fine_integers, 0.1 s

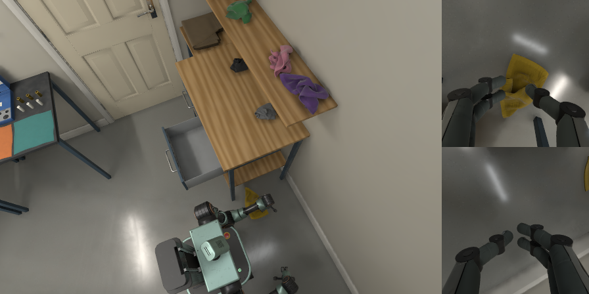R 413 -240 257, 13 23 -97, 32 91 26, 5, tips 0 -12 145, 12 11 146, -12 10 146. L 501 205 212, 6 1 -100, -92 -39 -6, 28, tips 0 23 146, 12 -22 147, -12 -22 147. Base. Camera 138 -121 2148, 10 43 -90, 93 -36 -6
41260,-24049,25713,5189,29864,3781,523,0,-1197,14537,1151,1063,14642,-1151,1007,14615,50132,20550,21218,-25781,17100,-690,2760,0,2299,14557,1151,-2160,14652,-1151,-2181,14657,0,0,0

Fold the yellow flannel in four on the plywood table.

41263,-24047,25726,5190,29863,3779,541,0,-1188,14499,1151,1089,14634,-1152,944,14634,50217,20562,19985,-27142,14912,-723,2804,0,2316,14526,1151,-2196,14661,-1152,-2214,14682,-8,-4,-1
